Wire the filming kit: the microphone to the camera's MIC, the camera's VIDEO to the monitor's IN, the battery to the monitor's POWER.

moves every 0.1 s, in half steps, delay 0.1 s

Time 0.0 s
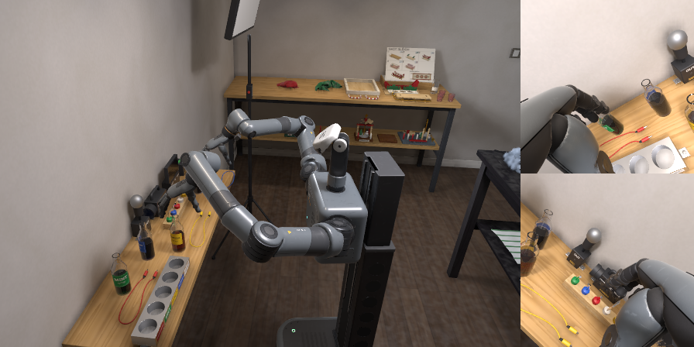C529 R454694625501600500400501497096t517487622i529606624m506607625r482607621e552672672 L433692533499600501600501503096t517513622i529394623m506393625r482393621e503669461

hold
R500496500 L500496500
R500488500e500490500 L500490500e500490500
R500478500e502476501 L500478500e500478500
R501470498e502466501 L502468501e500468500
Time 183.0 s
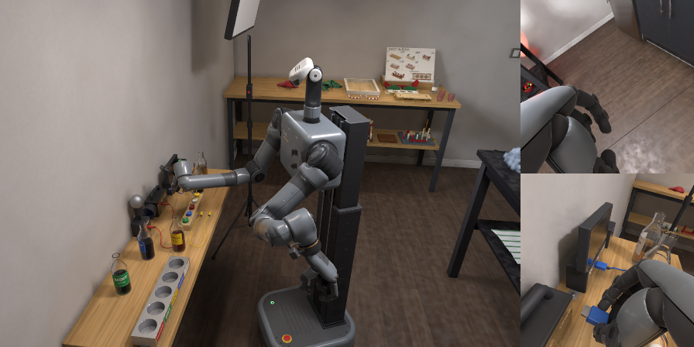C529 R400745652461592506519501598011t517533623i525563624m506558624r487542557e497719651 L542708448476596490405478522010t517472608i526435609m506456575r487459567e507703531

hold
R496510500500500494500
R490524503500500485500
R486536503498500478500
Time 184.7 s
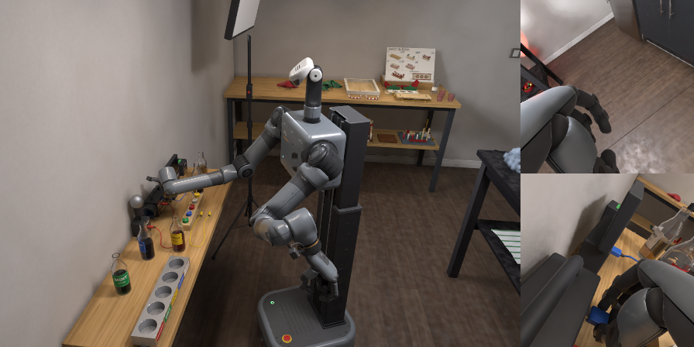C529 R394758653486599504519499598011t517533623i525563624m506558624r487542557e483710646 L542708448476596490405478522010t517472608i526435609m506456575r487459567e507703531

R495500496
R496498494
hold
R497500497
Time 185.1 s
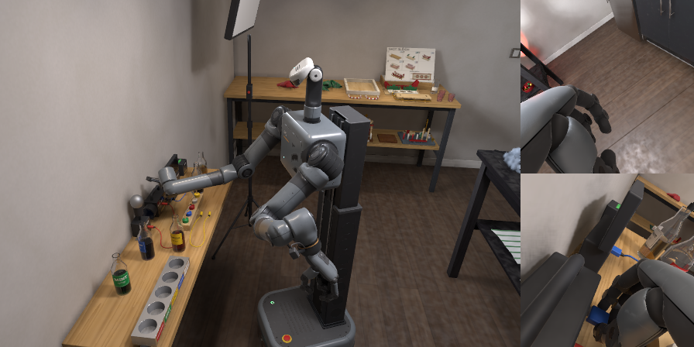C529 R394758653486599504519499598011t517533623i525563624m506558624r487542557e483710646 L542708448476596490405478522010t517472608i526435609m506456575r487459567e507703531

hold
R494498498
R492498499
hold
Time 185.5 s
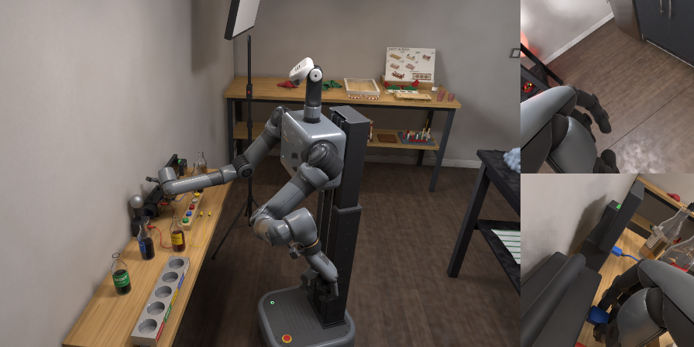C529 R393758652486599504519499598011t517533623i525563624m506558624r487542557e482710645 L542708448476596490405478522010t517472608i526435609m506456575r487459567e507703531

R494500500
hold
hold
hold
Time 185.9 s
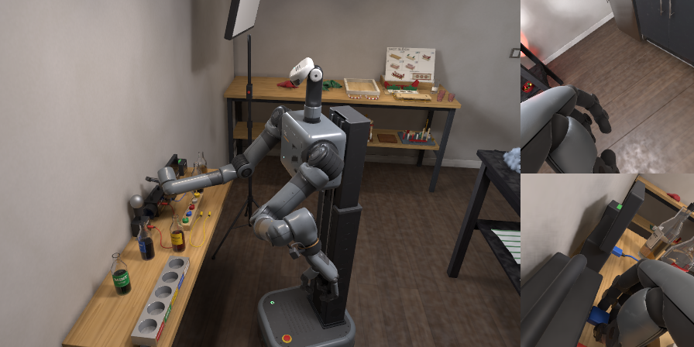C529 R393758652486599504519499598011t517533623i525563624m506558624r487542557e482709645 L542708448475596490405478522010t517472608i526435609m506456575r487459567e507703531

R492500499t503520493i499489497m500490496r500501499
R490500498
R488498497
R486498497t503521492i499488496m500489495
Rm500488495
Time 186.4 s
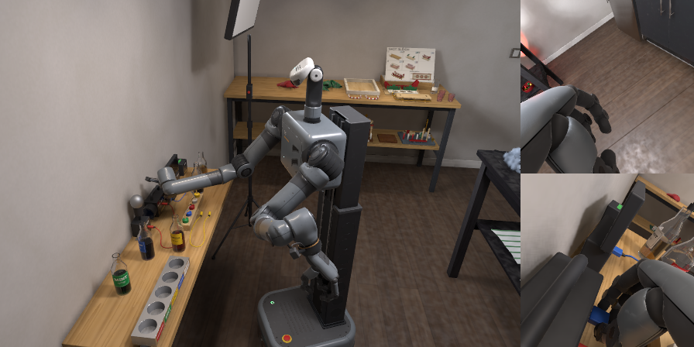C529 R393758652486599504519499598011t516533623i525564625m506558624r486543556e481709645 L542708448475596490405478522010t517472608i526435609m506456575r487459567e507703531

hold
hold
hold
hold
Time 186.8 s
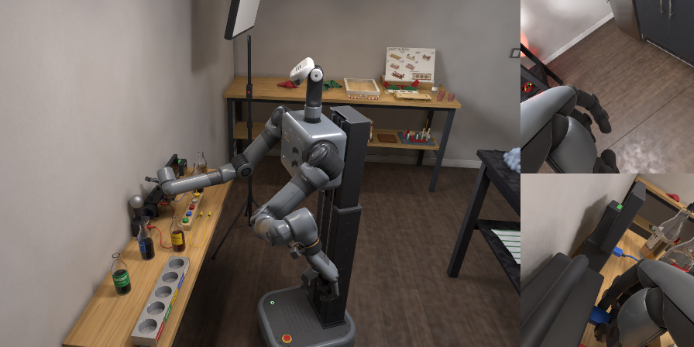C529 R393758652486599504520498598011t516534622i525564625m506558624r486543556e481709645 L542707448475596490405478522010t517472608i526435609m506456575r487459567e507703531

R484498496
R483498495
R481498494
R479498494
hold
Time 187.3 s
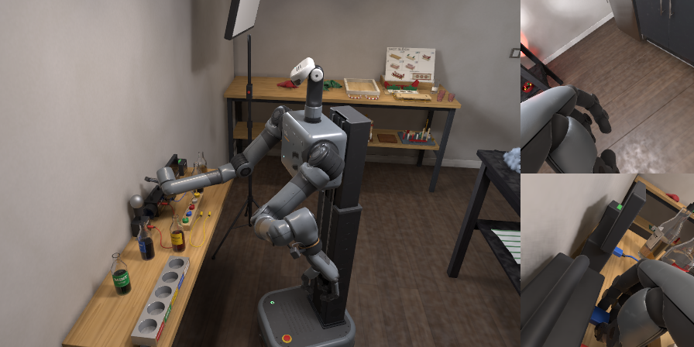C529 R392758652487599504520498598011t516534622i525564625m506558625r486543556e480708645 L543707448475596490405478522010t517472608i526435609m506456575r487459567e507703531

hold
R481498494
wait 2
R481496494
hold
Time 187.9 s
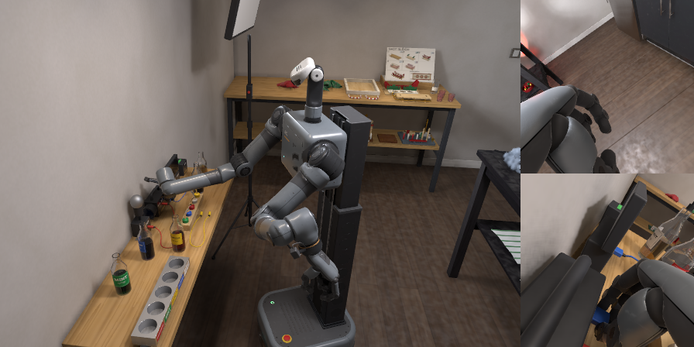C529 R392758652487599505520498598011t516534622i525564625m506559625r486543556e480707644 L543707448475596490405478522010t517472608i526435609m506456575r487459567e507703531

R478496495
hold
R478496495500498504500
hold
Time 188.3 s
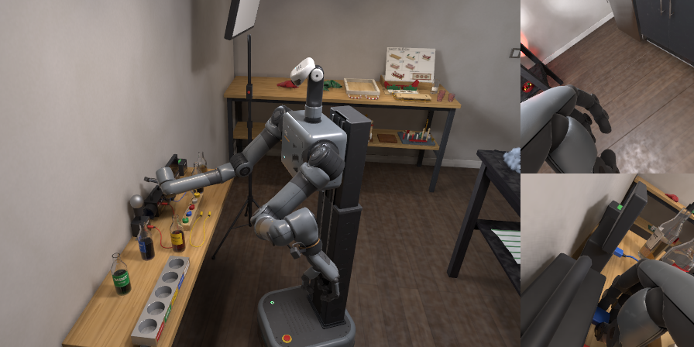C529 R392758652487599505520498598011t516534622i525564625m506559625r486543556e480707644 L543707448475596490405478522010t517472608i526435609m506456575r487459567e507703531

hold
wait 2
R492496499t503518494i499488497m500490495r500500501
R504496501t502508498i500494499m500497498r500498504
R506500502t501497501i500501500m500506500r500497509
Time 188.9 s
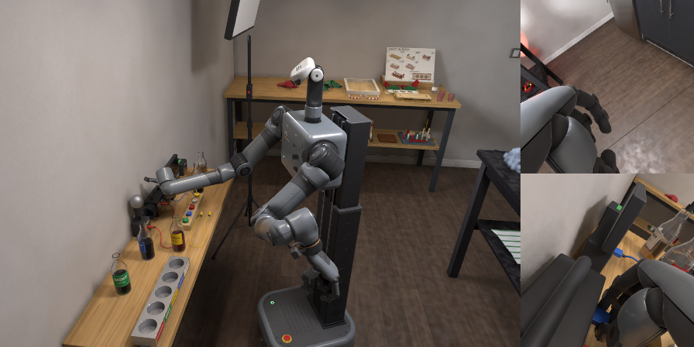C529 R392758652486599505520498598011t516534622i525564625m506558625r486543556e480708645 L543707448475596490405478522010t517472608i526435609m506456575r487459567e507703531

Rt500493501i500503500m500509501r500499507
R502498501t500493501i500503500m500509501r500500506 L500500500
R502498501i500502499m500507500r500500503
R506502502499506502500t500498500m500502500
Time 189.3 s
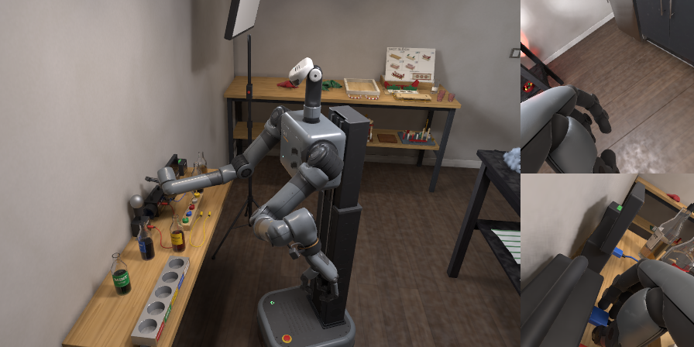C529 R393758652485599505519498598022t517528624i525567625m506566625r487541565e482710645 L542708448476596490405478522010t517472608i526435609m506456575r487459567e507703531

R511502500499510504500i500500499m500499500
R514502497499514504500i500500501m500498500
R516502498499516504500
R514500497498514506500
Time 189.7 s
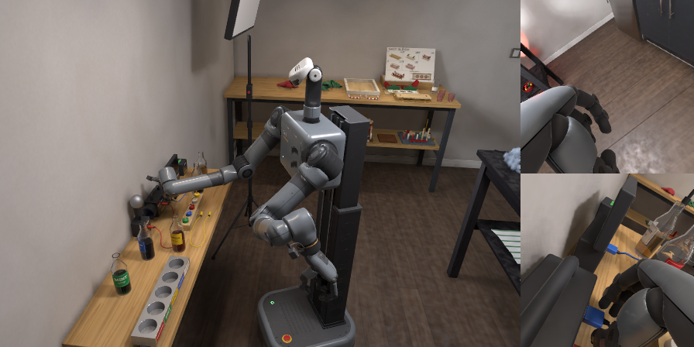C529 R395758653484599505526500597025t517526624i525568624m506568625r487540567e483710645 L542708448476596490405478522010t517472608i526435609m506456575r487459567e507703531

R512500496498512506500i500499500 L503500499
hold
hold
hold
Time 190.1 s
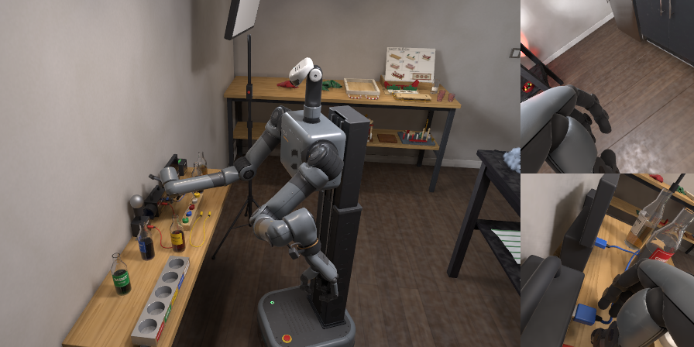C529 R397758652481598505534502594025t517526624i525567625m506567625r487540567e485712644 L542708448476596490405478522010t517472608i526435609m506456575r487459567e507703531

Rt500505500i499494500m500495500
hold
Rt500505500i499493500m500495500
Rt500505500i499493500m500494500
Rt500504500i499493500m500494500
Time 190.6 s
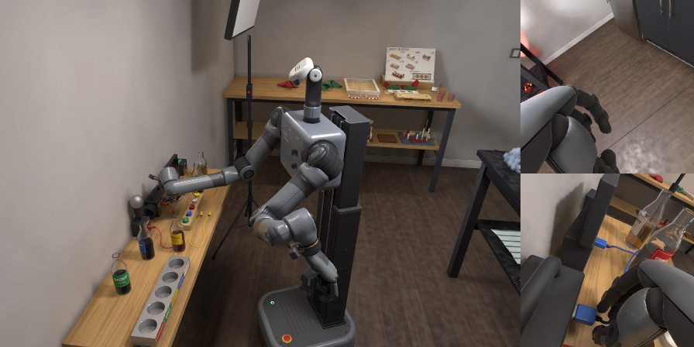C529 R397758652481598505534502594014t517531624i525560625m506562625r487540567e485711644 L542708448476596490405478522010t517472608i526435609m506456575r487459567e507703531

Rt500505500i500498499m500494500
Rt500505500i500499499m500494500
Rt500505500m500494500
Rt500505500
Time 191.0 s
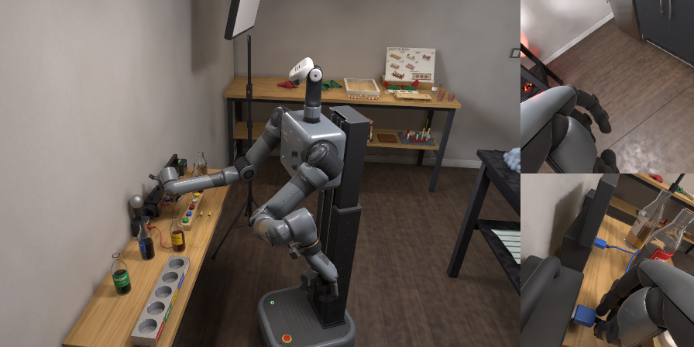C529 R397758652481598505534502594004t517536624i524558625m506555625r487540567e485712644 L542708448476596490405478522010t517472608i526435609m506456575r487459567e507703531

Rt500505500m500497500
Rt501505498i500496499m500497498
Rt501507497i499494498m500495497r500500499
Rt501507498m500495498r500500497
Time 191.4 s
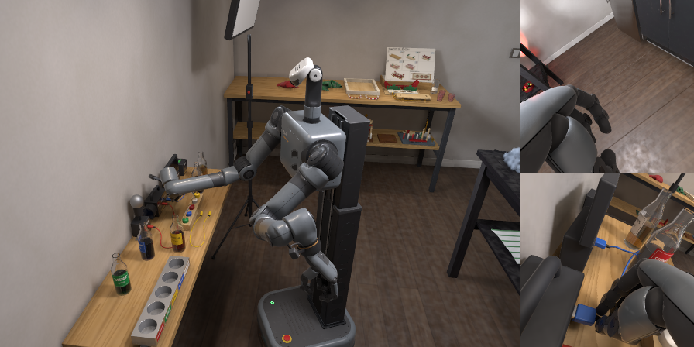C529 R397758652481598505534502594000t517541624i524558625m506551625r487540567e485712644 L542708448476596490405478522010t517472608i526435609m506456575r487459567e507703531

R496500500
R491502501
R487500501r500500498
R482498501i500496499
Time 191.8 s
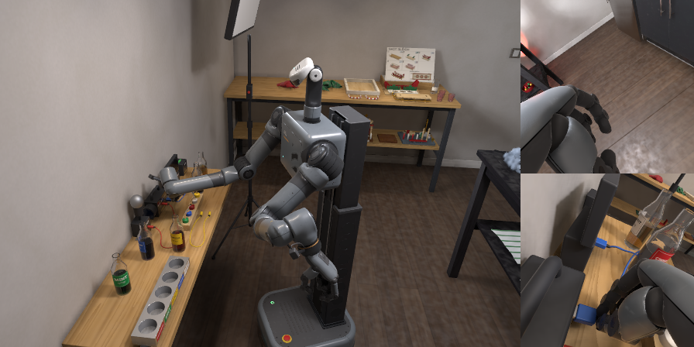C529 R397759652481598505534502594000t517543623i524556624m506550625r487540564e484711644 L542708448475596490405478522010t517472608i526435609m506456575r487459567e507703531

R482500501
R480500501499500502500
Rt501505498i500495499m500496498
Rt501506498i499494499m500497498
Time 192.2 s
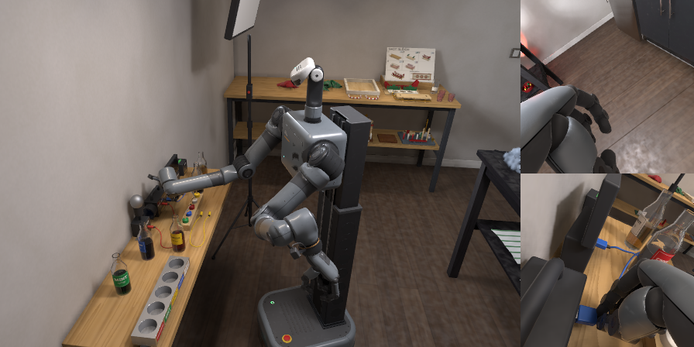C529 R396759653482598505535501594000t517543623i524556625m506550625r487540562e483710644 L543708448475596490405478522010t517472608i526435609m506456575r487459567e507703531

Rt501507497i499493498m500497497
R481500499t501508497m500496497r500501499
Rt501509497i499492497m500495497
Rt501509497i499491497
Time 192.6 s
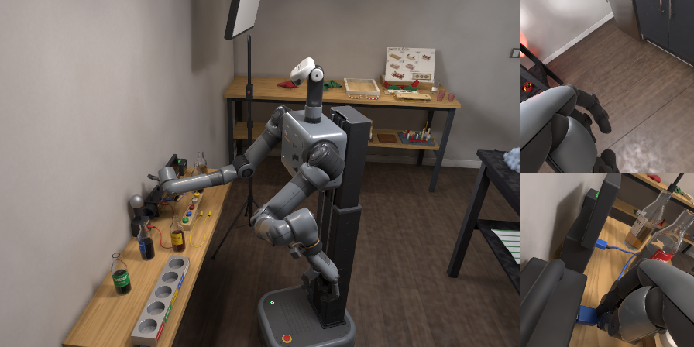C529 R396758653482598505535501593000t517545623i524557625m506551624r487541562e482709643 L543708448475596490405478522010t517472608i526435609m506456575r487459567e507703531

Rt502510496m500494497r500500499
R480500501t502511496
R478500502t502512495i499490496m500493496
R476500501t502512495i499489496
R474498500t502513494m500492496 L493500501
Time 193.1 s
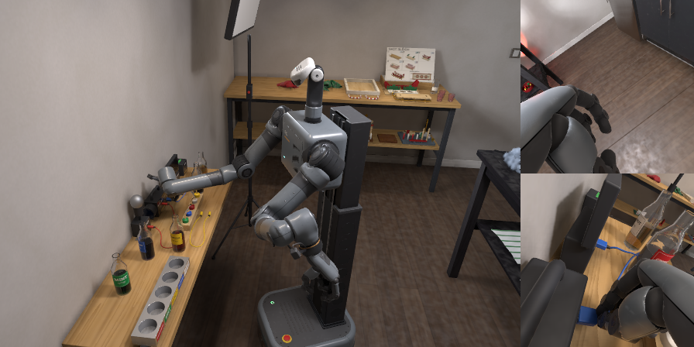C529 R396759653483598505536501593000t517546622i524557625m506550624r487541561e482709643 L543708448475596490405478522010t517472608i526435609m506456575r487459567e507703531

R471498501t502514494i499488496r500500499
Rt502514493i499487495m500491495
Rt503515493
Rt503516493m500490495
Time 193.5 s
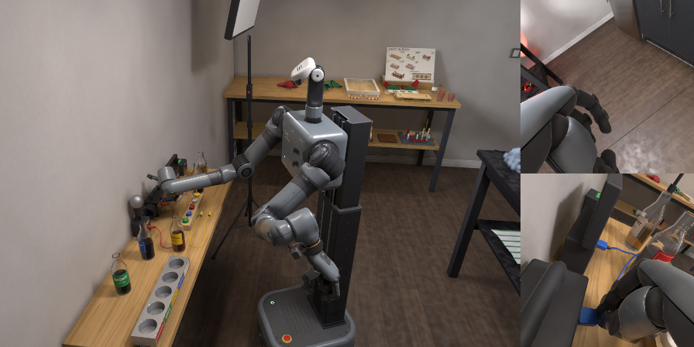C529 R396758653483598505536501593000t517547622i524557626m506550624r487541560e481709643 L543708448475596490405478522010t517472608i526435609m506456575r487459567e507703531

Rt503516492i499486494r500501499
Rt503517492i499485494m500490494
Rt503518491m500489494
Rt503518491i499484494r500500499
Rt503519490i499484493m500489493
R472498500t503520490i499483493m500488493
R470498501t503521489
R467496502i499482493m500488493
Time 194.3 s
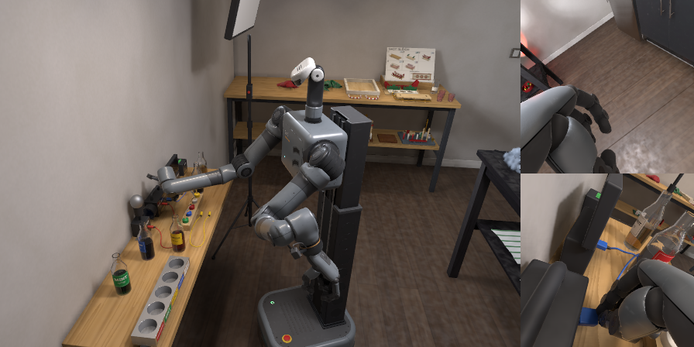C529 R396758653483598505536501593000t517549621i524557625m506549624r487542558e481708643 L543708448475596490405478522010t517472608i526435609m506456575r487459567e507703531

R464496503t504522488i498482492
Ri498481492m500487493
R478508500t504523487m500485492
Rt504524486i498481491m500485491r500500499
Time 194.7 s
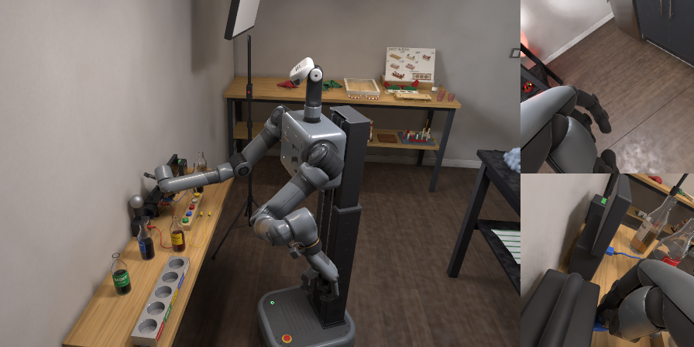C529 R391757654481598506535501594000t517550621i524556625m506548623r487542558e479707643 L542707448476596490405478522010t517472608i526435609m506456575r487459567e507703531

Ri498480491m500485491
Rt504525485m500485491
Rt505526484m500484490r500501499
Rt505527483i498479490
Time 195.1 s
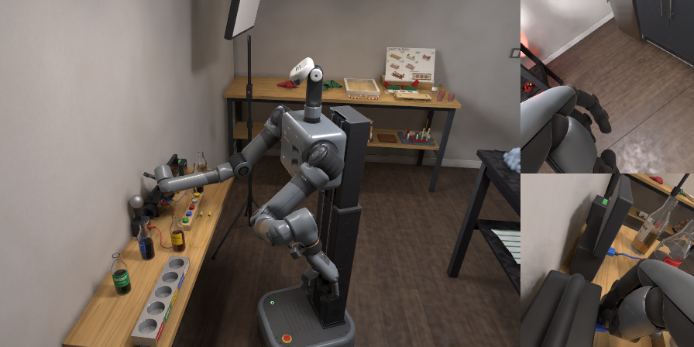C529 R391757654481598506535502594000t517549621i524556625m506547623r487542557e479706643 L542708448475596490405478522010t517472608i526435609m506456575r487459567e507703531

hold
hold
R487510499
R478512502
R473514504m500487490
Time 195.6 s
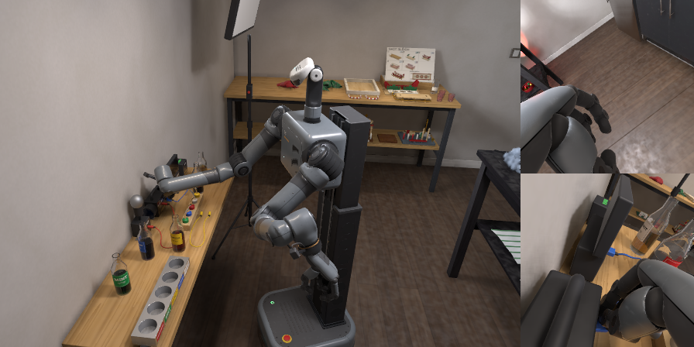C529 R390757654481598506535501594000t517550621i524556625m506547623r486543557e478706643 L542708448475596490405478522010t517472608i526435609m506456575r487459567e507703531

R472516506m500487491
R469518507
R467518508
hold
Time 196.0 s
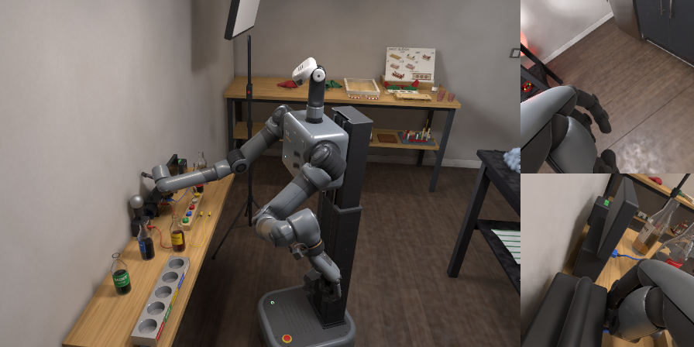C529 R389756654482598506535501594000t517550620i524556625m506547623r486543557e475702642 L544708448475596490405477522010t517472608i526435609m506456575r487459567e507703531

hold
hold
R475510507t504522487i499482492m500489493
R483502506t502505496i500493496m500501498r500498504
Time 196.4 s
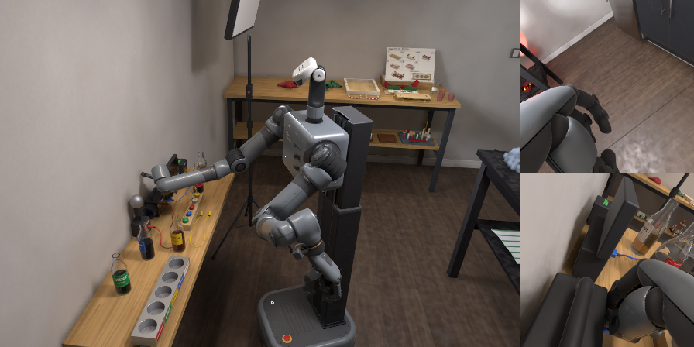C529 R389756654483598506536501593000t517550620i524556625m506547623r486543557e474701642 L544708448475596490405477522010t517472608i526435609m506456575r487459567e507703531

R490492504t500484502i501506499m500515501r500497507
R499484502t499477503i501511500m500518502r500499506
R507474499t499478504m500516503r500500506
R513472499t499486502i501509500r500500504
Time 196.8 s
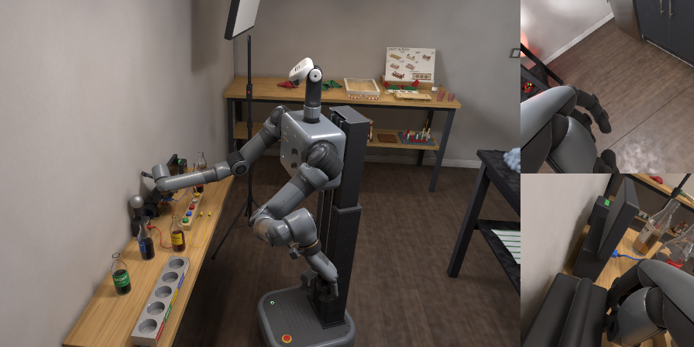C529 R389755654482598505535502594004t517539621i525561624m506559623r487540563e477705643 L542708448476596490405478522010t517472608i526435609m506456575r487459567e507703531

R518478499t500493501i500504500m500503500
R518484499t500498500i500501500
R511492500i500499500
Rt500501500
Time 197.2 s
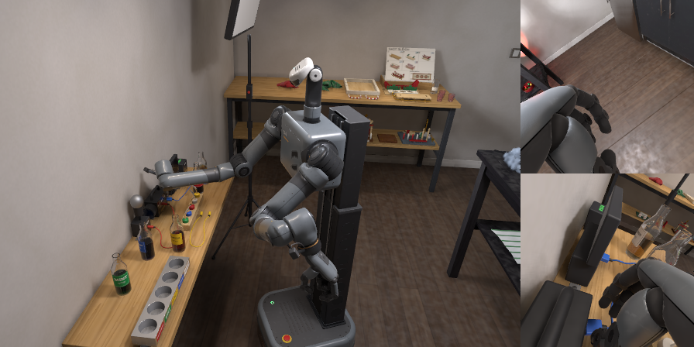C529 R392750654481598505534502594026t517525624i526569625m506567624r487540566e480708644 L542708448476596490405478522010t517472608i526435609m506456575r487459567e507703531

R500500500i500499500
hold
hold
R504498500501498503500
R510494497501494507500
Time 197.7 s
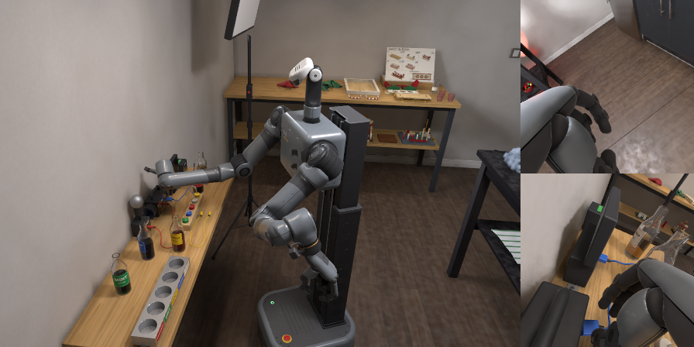C529 R393750654481598505534502594024t517526624i525567624m506567624r487540566e481708644 L542708448476596490405478522010t517472608i526435609m506456575r487459567e507703531

R517490496504490512500e533528520
R524486495505488515500
R526486493506486517500
R525486493506486517500
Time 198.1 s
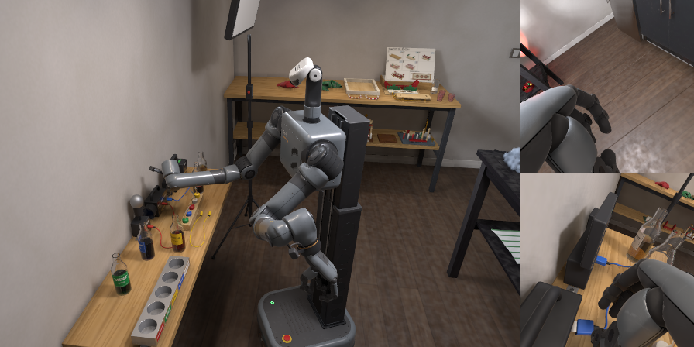C529 R396748653473596506528502596024t517526624i525567624m506567624r487540566e488714648 L542708448476596490405478522010t517472608i526435609m506456575r487459567e507702531

R519488495504490512500
R512492496503492510500
R507498499
hold
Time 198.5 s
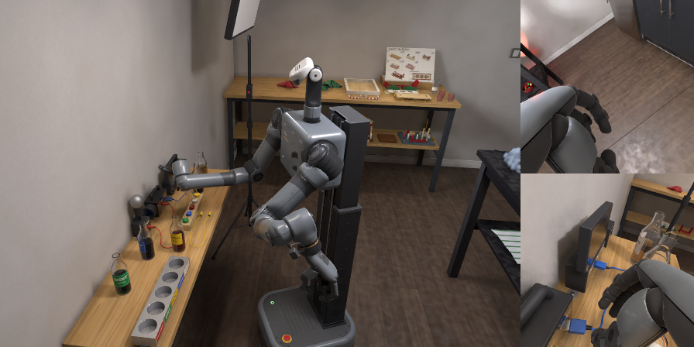C529 R400745652462592506519502598024t517526624i525567624m506567624r487540566e496719651 L542708448476596490405478522010t517472608i526435609m506456575r487459567e507702531

hold
R494506504501494496500t500497500i500503500m500503500
R489514506501488492500
R482524508503480486500i500502500
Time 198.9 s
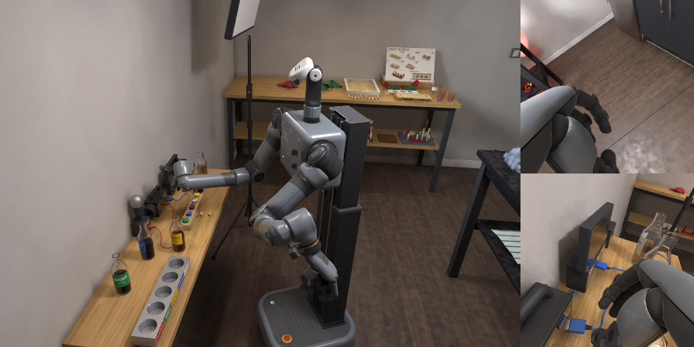C529 R400745652462592506517501599025t517526624i525568625m506568624r487540566e496719652 L542708448476596490405478522010t517472608i526435609m506456575r487459567e507702531

R478530511504474484500
R478530511504474484500
R482528508503478486500
R487526506501486492500
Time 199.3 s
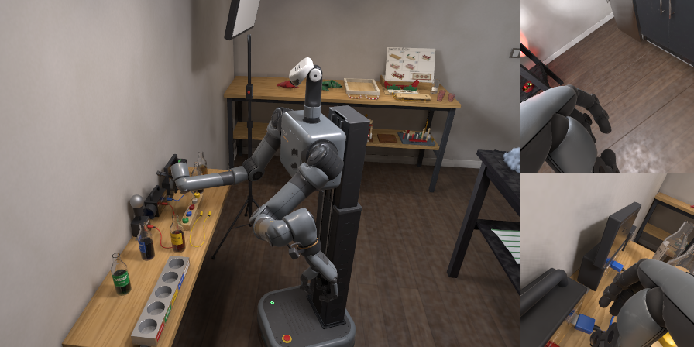C529 R396752654472596503500497600030t517523624i526570625m506570624r487540566e494718654 L542708448476596490405478522010t517472608i526435609m506456575r487459567e507702531

R490522503501494496500
R494520500
R496518500
R497516501
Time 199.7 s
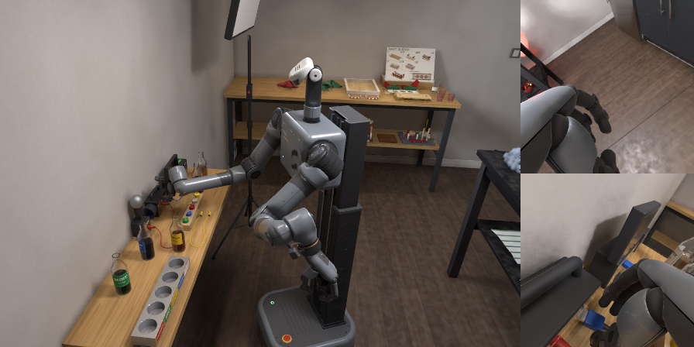C529 R394757655477597502493496600030t517523624i526570625m506570624r487540566e492717655 L542708448476596490405478522010t517472608i526435609m506456575r487459567e507702531

R497510501
R498506499
hold
hold
